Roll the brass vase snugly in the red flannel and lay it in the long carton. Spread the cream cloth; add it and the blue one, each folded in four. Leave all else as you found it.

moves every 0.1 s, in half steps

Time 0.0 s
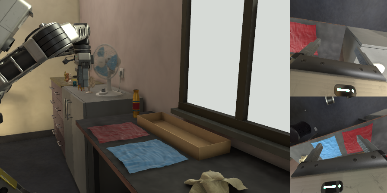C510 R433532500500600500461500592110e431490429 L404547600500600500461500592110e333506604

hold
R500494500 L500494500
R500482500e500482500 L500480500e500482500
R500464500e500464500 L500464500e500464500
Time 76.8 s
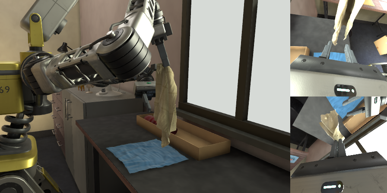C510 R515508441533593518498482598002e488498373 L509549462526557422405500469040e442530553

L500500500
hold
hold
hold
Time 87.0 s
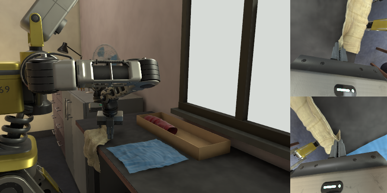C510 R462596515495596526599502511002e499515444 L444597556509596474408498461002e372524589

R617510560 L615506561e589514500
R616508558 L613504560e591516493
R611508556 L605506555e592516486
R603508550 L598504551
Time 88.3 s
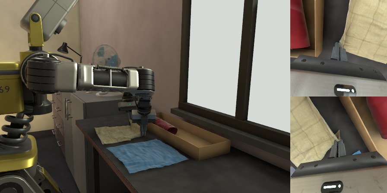C510 R496599534497596527599500511002e496522450 L478599575511596475408500460002e402529585

R502506499 L501504502
R502508499 L501508502
R504508499500500500506 L501508504500500500510
R506506500 L502506506500500500506
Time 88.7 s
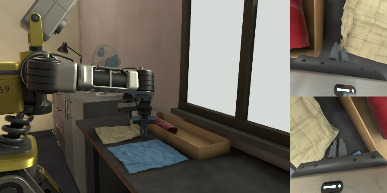C510 R497600533497596527599500511006e495523450 L478600575511596475408500460012e402530585

R509502502500500500509 L504504505500500500507
R511500501 L504502507
R513500501500500500507 L505500509500500500508
R516500499 L507500510
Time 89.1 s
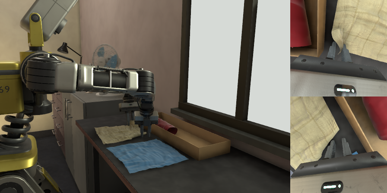C510 R499600534497596527599500511022e495524451 L479601577511596475408500460018e403530584

R518498499 L508500514
R522496498 L509496516
R522490496 L509490516
R512472492500502500500 L503472512500498500500
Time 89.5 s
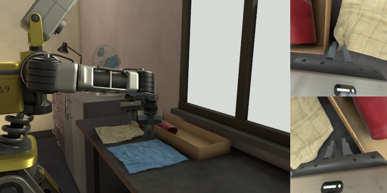C510 R504599533497596527599500511022e495524450 L481599580511596475408500460018e405530584

R497454490498506501500 L499452504501492502500
R470446488495518504500 L502442493502476508500
R443448483491532507506 L508444483504456513508
R415458480488546510500 L513454473503436518500
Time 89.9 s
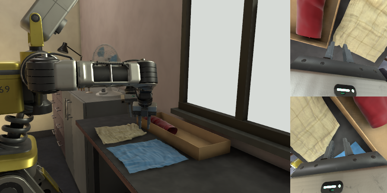C510 R495588530498597524600503493028e497516448 L482587578510597479421495439026e405525585

R399470481484556511505 L519464465504422520506
R390478486484560511500 L522478459506414521500
R389480490484562511506e475464543 L522486454508412521507e537480485
R388488501484564509500 L519494451509410518500
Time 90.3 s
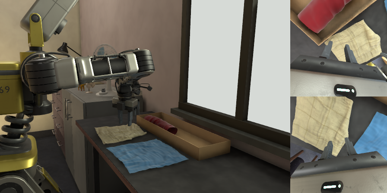C510 R472583527499599513587507450039e494507453 L486583569505599489473490404039e411521583

R389494511485564506500 L521498448510410514500
R391498518485564504500 L519502451510414512500
R397500519486560502500 L518500453509420510500
R419500517490546501500 L512500463508436506500
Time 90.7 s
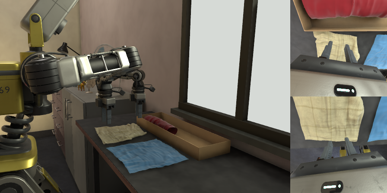C510 R449582530501600502557502418039e483505468 L490583559501600498533498406039e420519578

R445500511494532502500 L509500474507454502500
R473500506496518501500 L507500488502476501500
L503500495501492502500
hold
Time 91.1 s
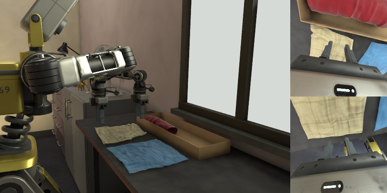C510 R444582531500600500547500412039e478505472 L491583556500600500547500412039e423519576

hold
hold
B500500501
B500500509
B500500525
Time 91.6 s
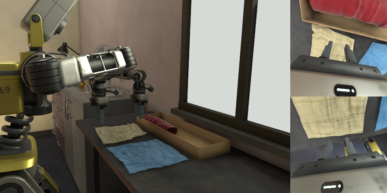C510 R444582532500600500548500412039e478505473 L491583557500600500548500412039e422519576

R499500502 L499500502 B500500543
R497500503 B500500557
B500500564
L498500501500498500500 B500500565
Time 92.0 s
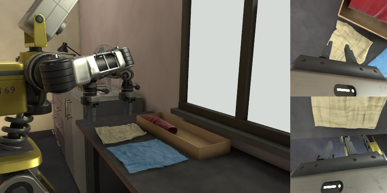C510 R429582540500600500563500422039e475505486 L471583574500600500563500422039e403519579

B500500560
L500500500500500500500 B500500549
B500500534
B500500516
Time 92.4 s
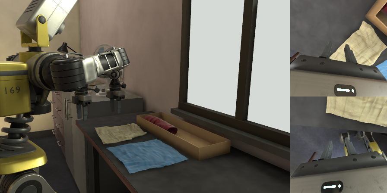C510 R419582544500600500572500431039e470505498 L456583582500600500572500431039e385519580

R502500499 L503500497
hold
hold
hold
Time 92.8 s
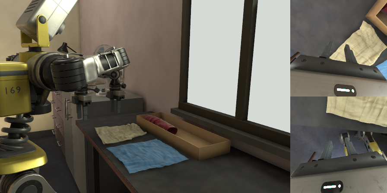C510 R419582544500600500573500431039e470505498 L456583582500600500573500431039e385519579

L504500499500510500500
L512502497500524500500
L519504495500540500500
L527506492500556500503
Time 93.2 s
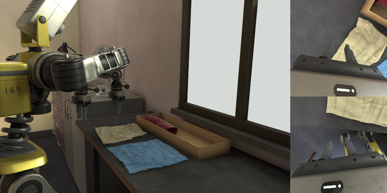C510 R419582544500600500573500431039e470505498 L459583582500600500556500417040e387519579

L531506493500564500500
L533506493500568500500
R505502505500496500500 L533506493500570500500
R513504511500490500500 L533508493499570498500
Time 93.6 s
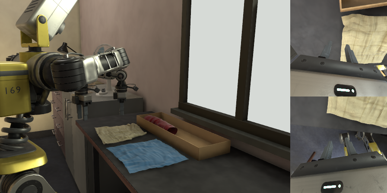C510 R420583545500600500574500433039e470505498 L466585580500600500509500400042e394520576

R533510528500478500500 L533508493499570498500
R545514541500468500500 L531508491500564500500
R533510530500476500500 L519506495500540500500e526486489
R513504511500490500500 L506502498e513470496
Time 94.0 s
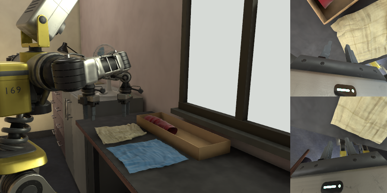C510 R427585551500600500584500446039e471509498 L471586579500600500472500404042e400520572

Re502504499 Le506462498
L499500498500500500500e508466498
Re500498500 L502500499e509466493
R503504503500500500504 L502502501500502500500e512466490
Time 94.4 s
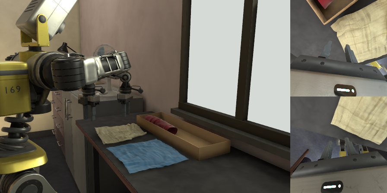C510 R427585551500600500585500447040e471509498 L471586579500600500471500404042e402513572

R523516523500488500500 L518512497500512500500
R548532545500476500500 L535526492500526500500
R550548546500480500500 L540544489500522500500
R536556533500490500500 L535552490500510500500
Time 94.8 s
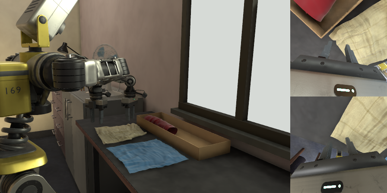C510 R435593559500600499590500457043e470515499 L478593577500600500459500409042e409515567

R519550517 L521550494
R509542508 L510542497
R501530504 L502530501
R500520500 L500518500
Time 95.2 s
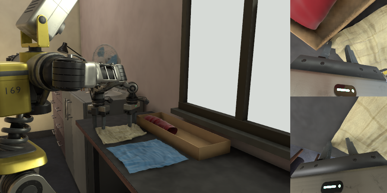C510 R437601561500600499591500458043e467522500 L480601577500600500458499409042e414522562

R500508500 L500508500
R500504500500500500490 L500504500500500500490
R500504500500500500490 L500504500500500500490
R502504499500500500495 L500504500500500500490
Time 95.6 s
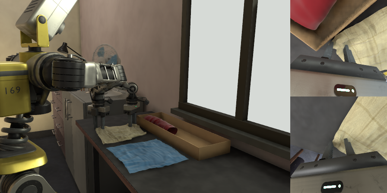C510 R437601561500600500591500458028e467522500 L480601577500600500458500409032e414523562

L500504500500500500497
hold
hold
R500504500500500500490 L500504500500500500490
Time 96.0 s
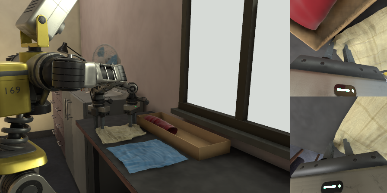C510 R437601561500600500591500458019e467522500 L480601577500600500458500409020e414523562

R500504500500500500490 L499504498500500500490
R499504498500500500495 L499504498498500501495
L500504500
R502504499498500501493 L498504501500500500493
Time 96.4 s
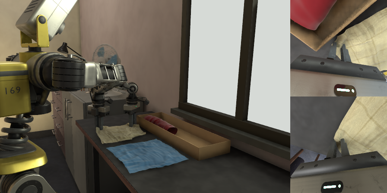C510 R437601561500600501591500459005e468522500 L480601576500600500458500409007e414523562

R500504500498500501493 L498504501500500500493
R498504499500500500495
L500504500500500500495
hold
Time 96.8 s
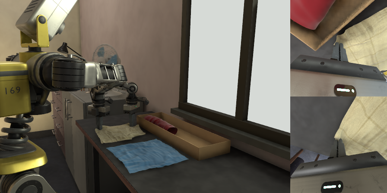C510 R437601561500600501591500459001e468522500 L480601576500600500458500409002e413522562

hold
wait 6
R500488494 L503488497
R503470489 L506470492
R506442477 L513440482
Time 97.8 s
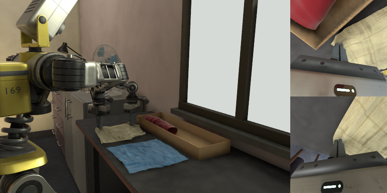C510 R438598560500600501591500459001e470520499 L480599576500600500458500409002e413521563

R511420466 L517418470500498500500
R518412453498498501500 L522408459500496500500
R523412442498496501500 L525410447500496500500
R525414435499494502500 L527410442500494500500
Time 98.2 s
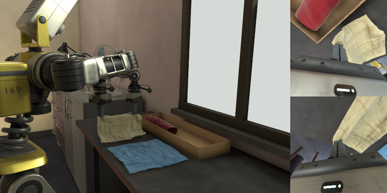C510 R442581550501600501592500460001e481507493 L484581567499600500460500408002e414510562

R526416430499494502500 L527412440499494498500
R526418430498494501500 L526412439499494498500
R525418428498494501500 L527414440500494500500
R527420428498494501500e540446437 L528418436500494500500
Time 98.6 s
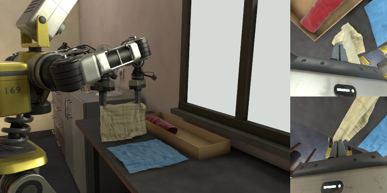C510 R448563536501600501593500464001e493494480 L490563555500600500464499407002e418501556

R530426423496494501500 L531422433502494499500
R533434418496494501500 L532428429501494498500
R534440415499494502500 L534438424499494498500
R535448417498494501500 L533446426500494500500
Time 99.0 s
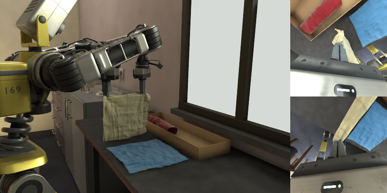C510 R455548519500600501595500468001e502486464 L496548539500600500468500405002e424495546

R531454425498494501500 L531452433500494500500
R522468444 L522464452
R513482465 L513478471501496498500
R504492486 L507490490
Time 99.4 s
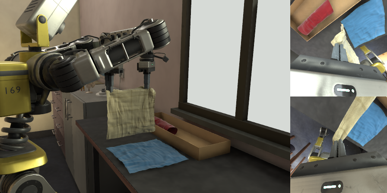C510 R460541507500600501596500471001e506484451 L500541528499600500471500404002e429493535

hold
hold
hold
hold
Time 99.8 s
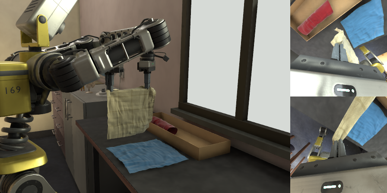C510 R460540506500600501596500471001e506484451 L501540528500600500471500404002e429493534

hold
hold
hold
hold
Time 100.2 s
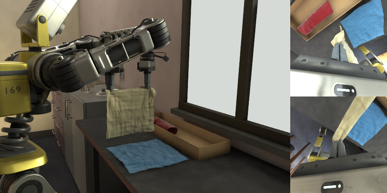C510 R460540506500600501596500471001e506484451 L501540528500600500471500404002e429493534

hold
hold
hold
hold
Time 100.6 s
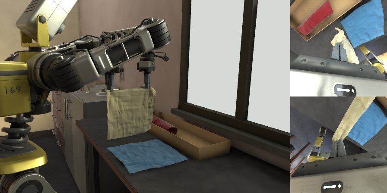C510 R460540506500600501596500471001e506484451 L501540528500600500471500404002e429493534

hold
hold
hold
hold
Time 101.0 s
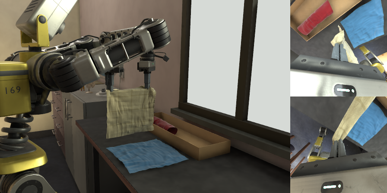C510 R460540506500600501596500471001e506484451 L501540528500600500471500404002e429493534

hold
hold
hold
hold
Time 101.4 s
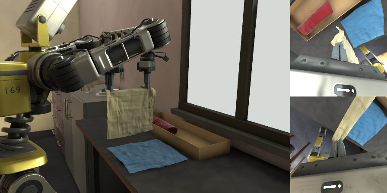C510 R460540506501600501596500471001e506484451 L501540528500600500471500404002e429493534

hold
hold
hold
hold
